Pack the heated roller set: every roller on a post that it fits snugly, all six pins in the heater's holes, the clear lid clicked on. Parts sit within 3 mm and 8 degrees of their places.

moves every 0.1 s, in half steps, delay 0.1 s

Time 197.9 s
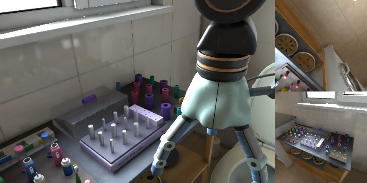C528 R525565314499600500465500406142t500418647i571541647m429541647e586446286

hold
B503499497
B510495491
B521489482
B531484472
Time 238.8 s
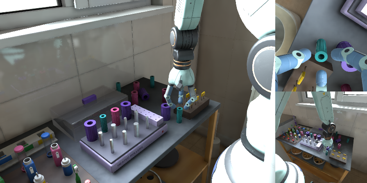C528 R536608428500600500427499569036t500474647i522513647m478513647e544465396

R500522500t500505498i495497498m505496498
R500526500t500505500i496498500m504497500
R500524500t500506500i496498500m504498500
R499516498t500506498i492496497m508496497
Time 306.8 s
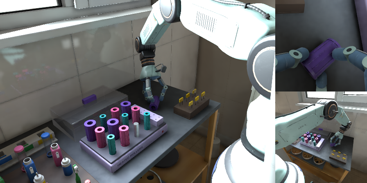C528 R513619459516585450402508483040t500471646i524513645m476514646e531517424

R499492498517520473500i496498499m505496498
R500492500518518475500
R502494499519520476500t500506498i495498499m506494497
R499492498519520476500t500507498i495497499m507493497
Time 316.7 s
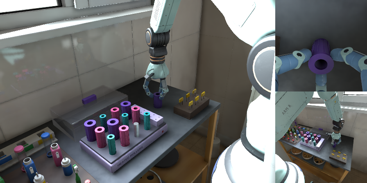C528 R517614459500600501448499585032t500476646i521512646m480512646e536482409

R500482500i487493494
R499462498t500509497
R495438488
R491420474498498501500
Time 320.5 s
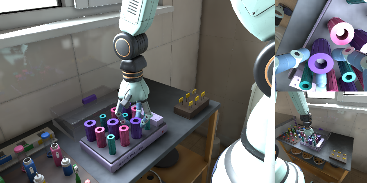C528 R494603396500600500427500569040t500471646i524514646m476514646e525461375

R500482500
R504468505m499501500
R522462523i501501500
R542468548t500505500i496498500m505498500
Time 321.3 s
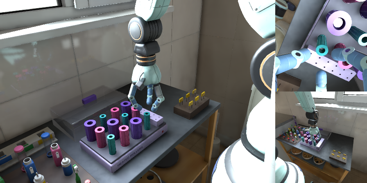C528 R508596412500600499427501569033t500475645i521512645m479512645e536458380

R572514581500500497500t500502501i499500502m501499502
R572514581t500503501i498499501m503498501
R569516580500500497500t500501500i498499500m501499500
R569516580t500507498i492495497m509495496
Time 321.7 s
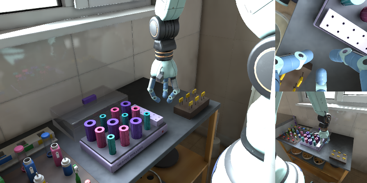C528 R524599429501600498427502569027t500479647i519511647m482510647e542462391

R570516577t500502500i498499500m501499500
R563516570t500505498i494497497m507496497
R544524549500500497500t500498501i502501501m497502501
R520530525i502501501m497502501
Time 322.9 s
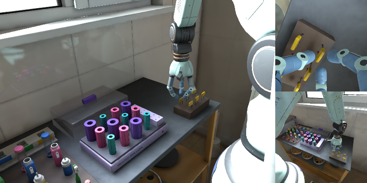C528 R540610447503600498427503569020t500482646i515509645m484509646e546472405

R500514500t500502501i498499501m502499501
Rt500504501i497498501m504498501
Rt500504500i496498500m505498500
Rt500505500i496498500m505498500
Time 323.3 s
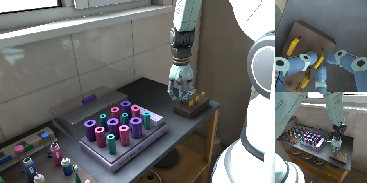C528 R540612447503600498427503569013t500486647i513507647m487507647e546474406

Rt500500499i499500500m505497500
Rt500505497i495496497m505496496
Rt500510495i489492493m510492493
Rt500515493i485490490m513490490
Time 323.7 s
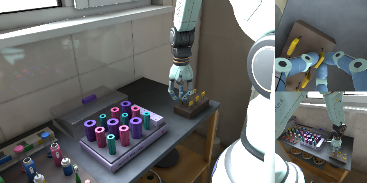C528 R540612447503600498427503569006t500487646i509506646m492506646e546474406

Ri489491492m511491492
Ri491491493
Rm510490492
Rt500512493i489492492m512491491
hold
R500496500
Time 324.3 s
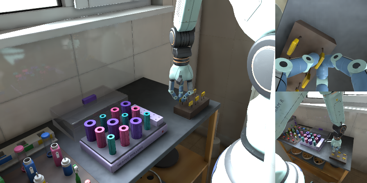C528 R540612447503600498427503569002t500489646i506506644m494506645e546474406

R500482500
R500466500
R500454500
R498446501
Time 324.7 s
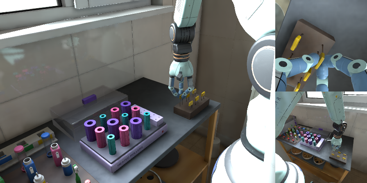C528 R540606447503600498427503569002t500489646i506506644m494505645e547469402

R493440498
R481442495
R447462487
R414482478
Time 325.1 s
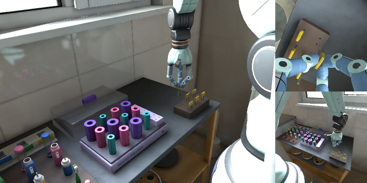C528 R534594446503600498427503569002t500489646i506506644m494505645e546463395

R397492473
R393496472497500500500
R396498472
R395498473
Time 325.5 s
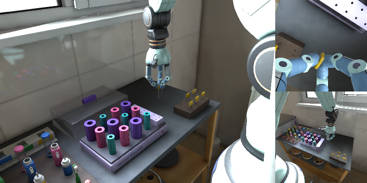C528 R511593440503600497427504569002t500489646i506506644m494505645e537464391

R397498473500500500500
R407500476
R439512483498500501500
R470522491498500501500
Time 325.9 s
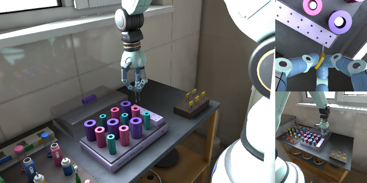C528 R492594434504600497427505569002t500489646i506506644m494505645e528468389

R487518497
R494508499
hold
hold
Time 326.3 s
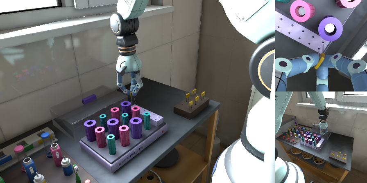C528 R490596434504600497427505569002t500489646i506506644m494505645e526470390

hold
R503502500498500501500
R503506500496498501500
R501510502
R501510502i489491492
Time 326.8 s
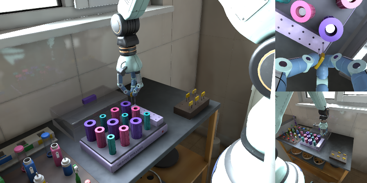C528 R491597434503600495427506568002t500489646i506506644m494505645e526471391

R500508500
R500508500
R500510500
R500510500
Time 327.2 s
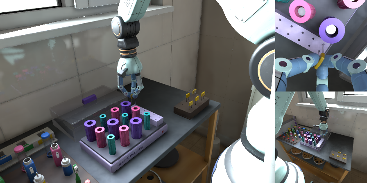C528 R491599434503600495427506568002t500489646i506505644m494505645e525472392

R500510500
R500510500
R500510500
R500510500
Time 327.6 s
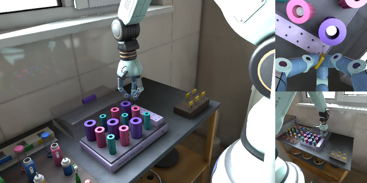C528 R491601434503600495427506568002t500489646i506505644m494505645e525473393

R500510500t500506497i495495496m506495496
R500510500t500499500i499500500m501500500
Rt500498500i502501500m498501500
R500504500t500497500i503502500m497502500
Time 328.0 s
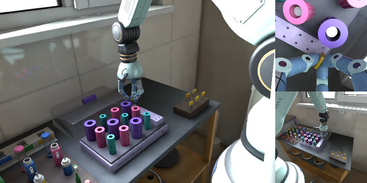C528 R491603434503600495427506568005t500487646i507506645m494506645e524474394

hold
R500500500
Ri502500501m497501501
Ri503500501m496501501
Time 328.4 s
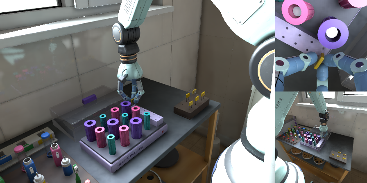C528 R491604434503600495427506568010t500485646i509508644m491507645e524474394

R500492500t500499500i504501501m496501501
R500476500i503501501m496500501
R511462501i502501501
R531452503498500501500t500498500i503501501m497501500
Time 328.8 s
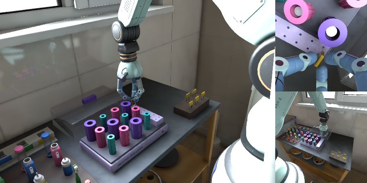C528 R491600434503600495427506568015t500484646i513508646m487508646e526471392

R559466505497500503500t500497501i504502501m497502501
R582494508497500505500t500497500
R591512510495502507500t500498500i502501500
R596516509495502504500
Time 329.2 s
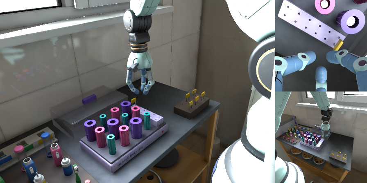C528 R505596435500600493427505568022t500481647i516510647m484509647e535466392

R596514509495500504500m499500500
R596514509497500505500
R594516510497500505500
R596516509497500505500
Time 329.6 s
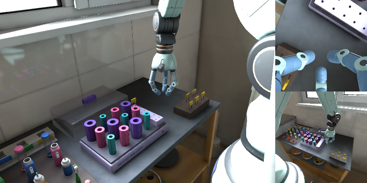C528 R526599438496599490427504568023t500480646i517510646m483509647e545465397

R590516508495502504500
R586516509497502503500
R563520507498500501500
R534526503
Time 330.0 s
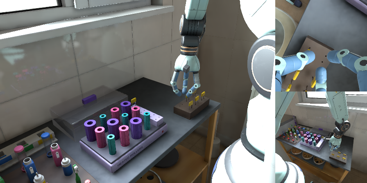C528 R546602440492599487428503569023t500480646i517510646m483509647e554467402

R511522501500500500500
hold
R500502500
hold
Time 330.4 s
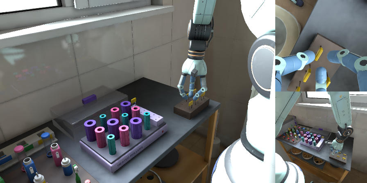C528 R548606440492599487427503569023t500480646i517510646m483509647e555469404

Rt500501500i499499500m501499499
R500508500t500502499i497498499m504498498
R500520500t500506497i492495496m509495495
R500526500t500504500i496498500m504498500
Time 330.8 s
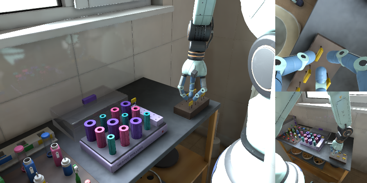C528 R548608440492599487427503569016t500483645i514508645m487507645e554470405

R500528500i498499501
R500520500i500500502
Rt500503501i498498501m502499501
Rt500504501i497498501m503498501
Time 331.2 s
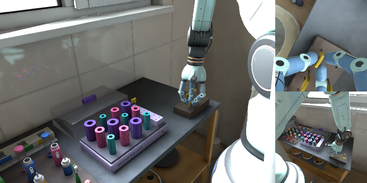C528 R548612440492599487427503569012t500485646i512507646m488507646e554473408

Rt500504500i496498500m504498500
Rt500499500i495497500m500500499
Rt500499499i494496499m499500499
hold
